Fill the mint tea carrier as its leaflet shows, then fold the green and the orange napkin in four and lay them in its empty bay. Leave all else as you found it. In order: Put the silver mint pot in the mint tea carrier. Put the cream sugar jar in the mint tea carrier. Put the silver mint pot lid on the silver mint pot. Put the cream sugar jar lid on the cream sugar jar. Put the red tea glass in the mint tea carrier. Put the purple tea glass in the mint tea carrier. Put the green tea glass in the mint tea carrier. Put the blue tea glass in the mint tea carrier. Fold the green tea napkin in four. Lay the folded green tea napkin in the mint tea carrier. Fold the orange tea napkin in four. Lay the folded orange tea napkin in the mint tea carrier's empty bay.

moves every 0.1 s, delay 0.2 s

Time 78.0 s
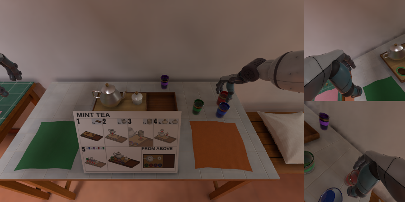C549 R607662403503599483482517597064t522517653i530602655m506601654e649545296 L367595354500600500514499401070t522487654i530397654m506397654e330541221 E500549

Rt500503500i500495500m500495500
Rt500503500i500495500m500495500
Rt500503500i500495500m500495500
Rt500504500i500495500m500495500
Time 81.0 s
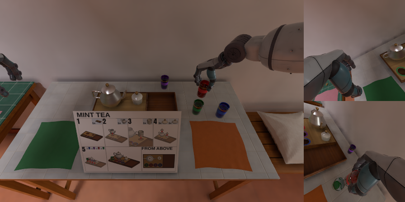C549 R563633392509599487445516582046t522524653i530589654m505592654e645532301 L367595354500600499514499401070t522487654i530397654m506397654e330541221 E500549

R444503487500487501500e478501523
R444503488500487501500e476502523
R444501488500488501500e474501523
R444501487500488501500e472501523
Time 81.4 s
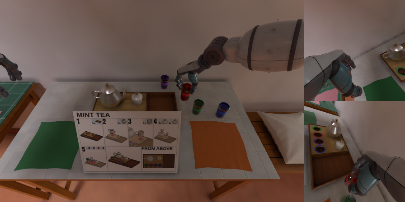C549 R539634387511599489430515570046t522524653i530589654m505592654e635532310 L367595354500600499514499401070t522487654i530397654m506397654e330541221 E500549

R445503486500487501500e471503523
R445502487500487501500e469503523
R444501488500488501500e467504522
R444502487500488501500e466505522
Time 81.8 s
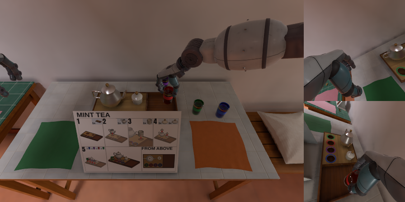C549 R516635382512599491418515556046t522524653i530589654m505592654e622533321 L367595355500600499514499401070t522487654i530397654m506397654e330541221 E500549

R445501487501488501500e464505521
R445503486501488501500e463506520
R444500488501488501500e461506518
R444502487500488501500e459508517
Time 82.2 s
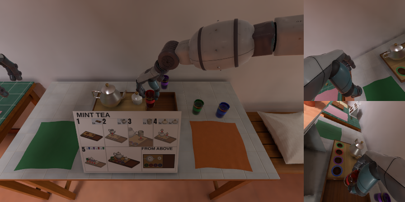C549 R493636376513599494410514540046t522524653i530589654m505592654e607535329 L367595354500600499514499401070t522487654i530397654m506397654e330541221 E500549

R445502487500487501500e458509516
R445502487500487501500e457511515
R445505487500486501500e456515513
R446508487501485501500e456517511
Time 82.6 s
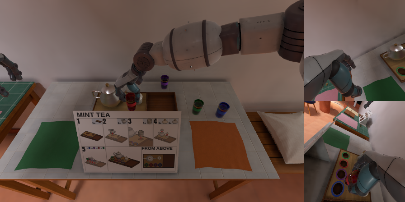C549 R469637371513599496404514523046t522524653i530589654m505592654e588539337 L367596355500600499514499401070t522487654i530397654m506397654e330541221 E500549

R450515488501487501500t500522495m501491497e456521508
R456522489501489501500e460525506
R471525493501493501500e472523502
R486525496500496501500e485519500
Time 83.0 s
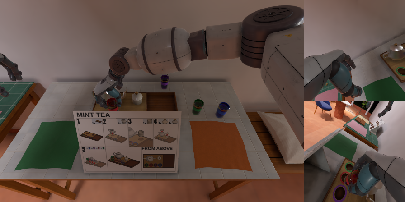C549 R448643366513599499401513504046t521524653i530589654m505592654e570548340 L367595355500600500514500401070t522487654i530397654m506397654e330541221 E500549

R497515500
R501507499
hold
hold
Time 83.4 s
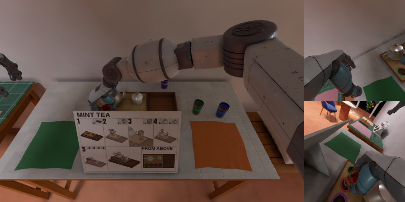C549 R444650365512599500401512500046t521524653i530589654m506592654e565553340 L367596355500600499514499401070t522487654i530397654m506397654e330541221 E500549

hold
hold
hold
R502501500
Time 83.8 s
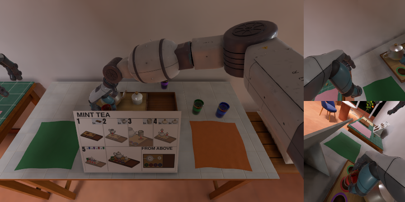C549 R444650365512599500401512500046t521524653i530589654m506592654e565553341 L367596355500600500514500401070t522487654i530397654m506397654e330541221 E500549

R504502500501499500500
R505503500
R505503500
R504504500
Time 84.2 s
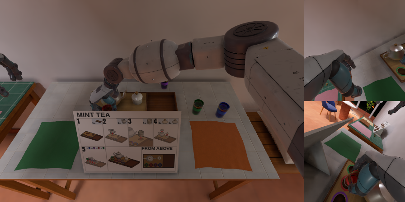C549 R445651365512599501401512499046t521524653i530589654m506592654e566553340 L367595355500600500514500401070t522487654i530397654m506397654e330541221 E500549

R502505500t502522496
R500505501
R499505501
R498505501
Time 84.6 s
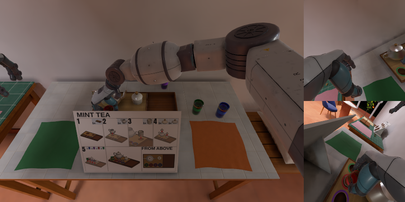C549 R446653365512599501401512499046t522524653i530589654m506592654e567555340 L367595355500600500514500401070t522487654i530397654m506397654e330541221 E500549

R498506501
R499505501
R501505500
R501505499
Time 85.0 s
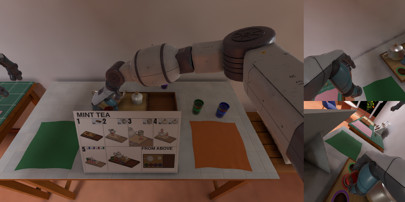C549 R446656365512599501401512499046t522524653i530589654m506592654e566557340 L367596355500600500514500401070t522487654i530397654m506397654e330541221 E500549

R501506499
R500505499
R500505500
R500506500e498501500
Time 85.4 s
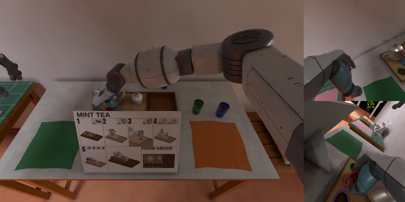C549 R446658365512599501401512499046t522524653i530589654m506592654e566558340 L367595355500600500514500401070t522487654i530397654m506397654e330541221 E500549

R500506500e498501500
R500505500e499502500
R500500500
R500498500
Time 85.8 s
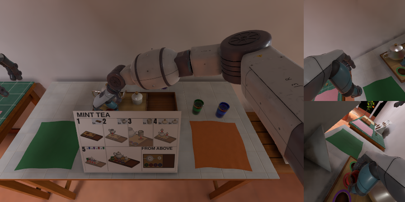C549 R446660365512599501401512499045t522524653i530589654m506591654e565559340 L367595355500600500514500401070t522487654i530397654m506397654e330541221 E500549

hold
hold
hold
hold
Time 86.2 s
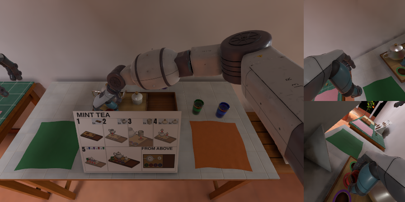C549 R446660365512599501401512499046t522524653i530589655m506592654e566559340 L367595355500600500514500401070t522487654i530397654m506397654e330541221 E500549

Rt501513498i499492499m501495499
Rt500502500i500499500m500499500
Rt500499500i500501500m500501500
hold
Rt500499500i500501500m500501500
hold
Rt500496500i500504500m500504500
Rt500493500i500510500m500509500
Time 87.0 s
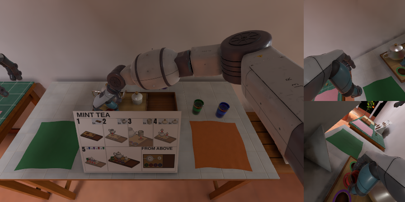C549 R446660365512599501401512499050t522521653i530591655m505593654e566559340 L367595355500600500514500401070t522487654i530397654m506397654e330541221 E500549

Rt500492500i500511500m500510500
Rt500495500i500507500m500506500
Rm500501500
hold
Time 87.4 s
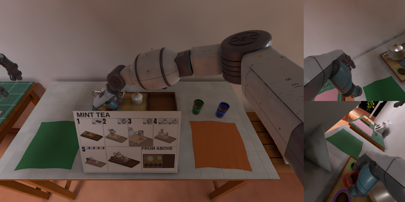C549 R446660365512599501401512499068t522514653i530602655m505603654e566559340 L367595355500600500514500401070t522487654i530397654m506397654e330541221 E500549

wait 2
R500486500
R500470500
R501454502500501500500e508471502
R503448503e509467501
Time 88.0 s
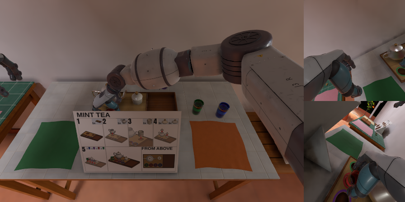C549 R446656365512599501401512499068t522514653i530602655m505602654e567555340 L367595354500600499514499401070t522487654i530397654m506397654e330541221 E500549

R509446510499502499500e513468500
R517451517499503499500t500499500i500502500m500502500e517473498
R528466527498507498500t500496500i500504500m500504500e520480497
R535479536498512497500
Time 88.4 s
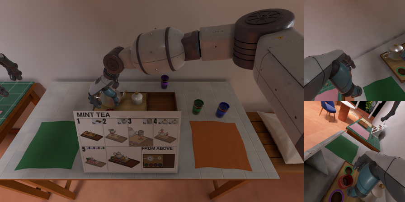C549 R449634368513599501401513502068t522513653i530602655m505602654e573542340 L367595355500600500514500401070t522487654i530397654m506397654e330541221 E500549

R539495540498513496500
R540506540499511496500
R540512540499510497500e514503497
R540514540499510497500
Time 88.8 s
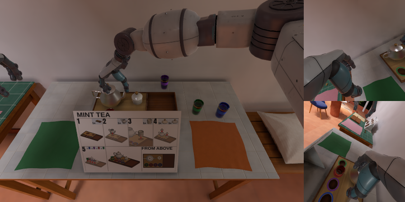C549 R463627383516599496403517517075t522510653i530606655m505606654e580540339 L367596355500600500514500401070t522487654i530397654m506397654e330541221 E500549

R540513540500510497500
R540514539500510497500
R539514539500510497500e504507499
R539514540499510497500e500507500
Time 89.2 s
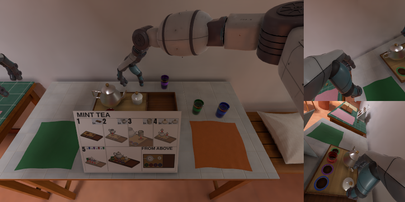C549 R480633400519598492407521530076t522510653i530606655m505606654e585543338 L367596355500600500514500401070t522487654i530397654m506397654e330541221 E500549

R539514540499510497500e498509500
R540515539500510497500e497511500
R540514539500510497500e494512501
R540515539500510496500e489514502
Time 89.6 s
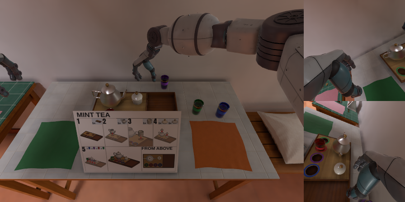C549 R497639417521597487413525544076t522510653i530606655m505606654e584548338 L367596355500600500514500401070t522487654i530397654m506397654e330541221 E500549

R538517539500511496500e483516503
R536517537500512496500e479516503
R528516529500509497500e479516502
R519517518500504498500e483516502
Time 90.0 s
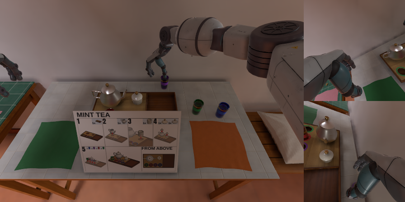C549 R514645433523596482423529556076t522510653i530606655m505606654e578555339 L367595355500600500514500401070t522487654i530397654m506397654e330541221 E500549

R508511509e490509501
R502504503501500499500e496503500
R499499501
hold
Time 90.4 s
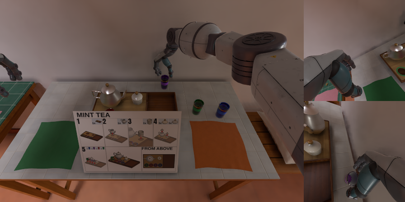C549 R521651440523595479427531561076t522510653i530606655m505606654e573559339 L367595354500600499514499401070t522487654i530397654m506397654e330541220 E500549

hold
hold
hold
hold
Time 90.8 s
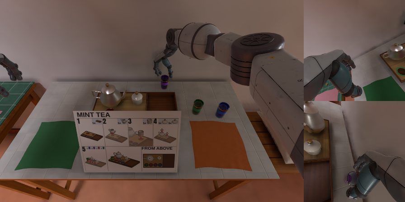C549 R521651440524595480427531561076t522510653i530606655m505606654e572559339 L367596355500600500514500401070t522487654i530397654m506397654e330541221 E500549

R501507501
R501514502
R501520501
R501520501
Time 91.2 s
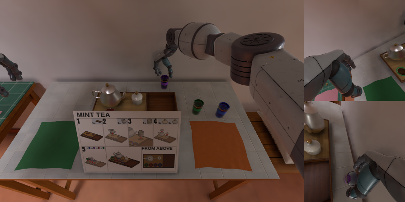C549 R521652441524595480427531561076t522510653i530606655m505606654e570562339 L367595355500600500514500401070t522487654i530397654m506397654e330541221 E500549

R500518501
R500514500
R500508499
hold
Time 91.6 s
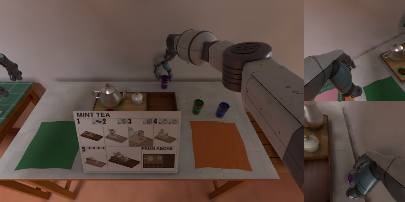C549 R521660441524595480427531561076t522510653i530606655m505606654e567567338 L367595355500600500514500401070t522487654i530397654m506397654e330541221 E500549

hold
R500501500t500502500i500499500m500498500
Rt500505500i500495500m500495500
hold
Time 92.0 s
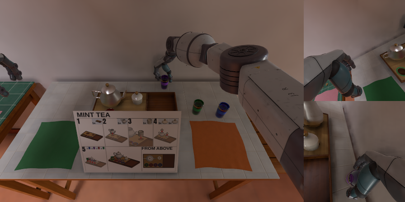C549 R521661441524595480427531561076t522510653i530606655m505606654e567568338 L367595355500600500514500401070t522487654i530397654m506397654e330541221 E500549

Rt500504500i500495500m500495500
Rt500504500i500495500m500495500
Ri500495500m500495500
Rt500504500i500495500m500495500
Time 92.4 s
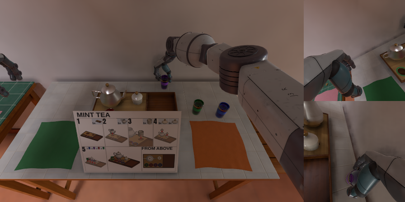C549 R521662441524595480427531561065t522515653i530600655m505600654e567568338 L367596355500600500514500401070t522487654i530397654m506397654e330541221 E500549

Rt499504500i500495500m500495500
Rt499504500i500495500m500495500
Rt500504500i500494500m500495500
Rt500499500i500498500m500501500
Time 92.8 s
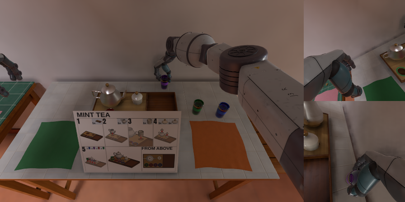C549 R521662441524595480427531561054t521519653i530594655m505594654e567568338 L367596355500600500514500401070t522487654i530397654m506397654e330541221 E500549

Rt501508499i500495499m500498499
Rt501517497i499491498m500496499
Rt502524495i499486497m501493498
Rt501521496
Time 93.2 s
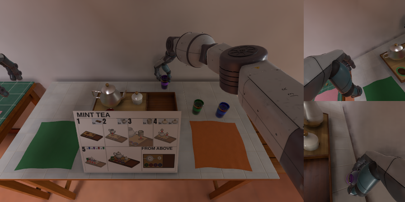C549 R521662441524595480427531561050t522521653i530591655m505593654e567568338 L367595355500600500514500401070t522487654i530397654m506397654e330541221 E500549

Rt501521496i500484497m501491498
hold
hold
R499487497500501500500m500491498
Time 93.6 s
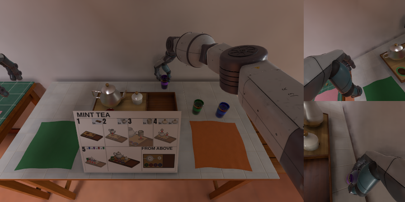C549 R521662441524595480427531561048t521523653i530591655m506592654e567568338 L367596355500600500514500401070t522487654i530397654m506397654e330541221 E500549

R497474493500502500500e525474502
R494467483501504500500e538463500
R489471469501505501500e543462496
R486479458501507501500e543463493
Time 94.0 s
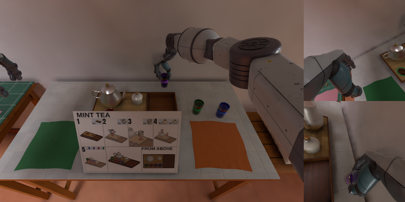C549 R520653437524595480429531563048t521523653i530591655m505592654e576558338 L367595355500600500514500401070t522487654i530397654m506397654e330541220 E500549

R483484452500509501500e536464493
R480493448500509501500e528469493
R478496449500508502500e520471494
R475495451500508502500
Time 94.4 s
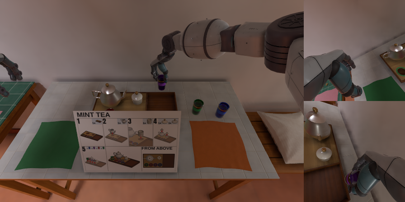C549 R513647418520596479437529572048t521523653i530591655m505592654e592543336 L367596355500600499514499401070t522487654i530397654m506397654e330541221 E500549

R473496452500508501500
R467497455500508501500
R463496458500508501500e486483503
R459498461500508501500e478486506
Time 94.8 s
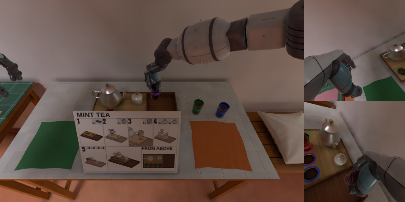C549 R502646397516596479445527579048t521523653i530591655m505592654e594533335 L367595355500600500514500401070t522487654i530397654m506397654e329541221 E500549

R457497466501508500500e474490507
R454499468500508500500e470496508
R452497471500508501500e466498508
R452500472501508501500e464502507
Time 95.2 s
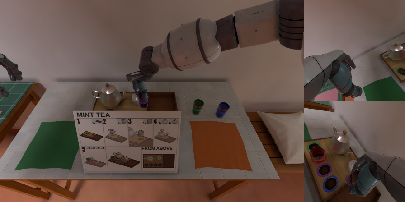C549 R484645381513597478455525586048t521523653i530591655m505592654e584529337 L367596355500600499514499401070t522487654i530397654m506397654e330541221 E500549

R453505473501509501500e469519507
R462509478501507500500e481534506
R476515485500504500500e491540504
R489512493e497527501
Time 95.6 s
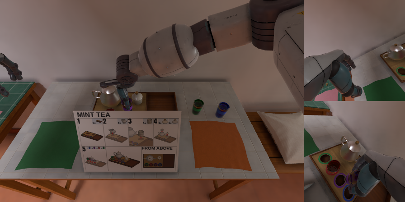C549 R465647371509597478465524591048t521523653i530591655m505592654e572536340 L367596355500600499514499401070t522487654i530397654m506397654e330541221 E500549

R497505499
R500501500
Rt503521497
hold
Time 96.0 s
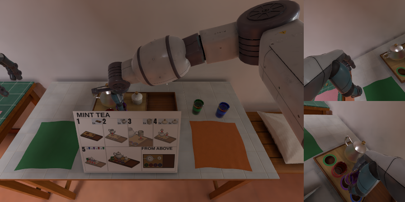C549 R462650369509597478466524591048t521523653i530591655m505592654e570543340 L367595355500600500514500401070t522487654i530397654m506397654e329541221 E500549

hold
hold
R501501499
R501502496
